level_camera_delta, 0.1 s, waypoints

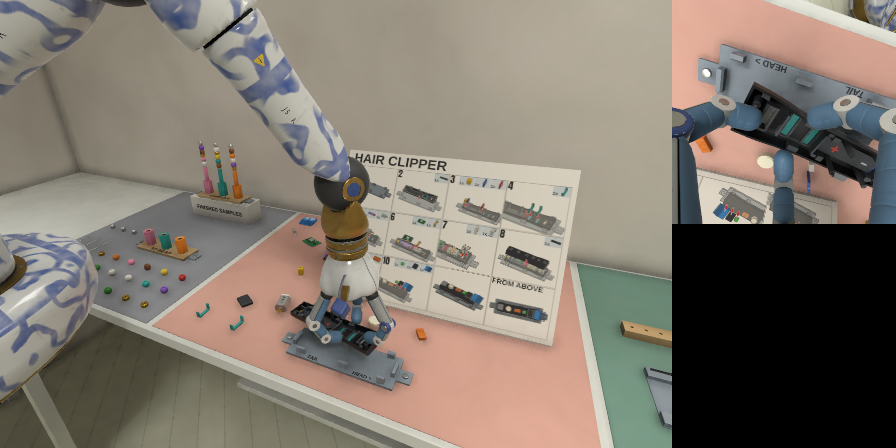R 21 417 452, 7 100 -5, -78 8 62, 42, tips 0 -28 133, 26 14 133, -25 14 133. Base. Camera 467, -1 44 90, 100 2 0

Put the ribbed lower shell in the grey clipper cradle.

R524517479500473499485t500500500i491499496m509499496 B500501500
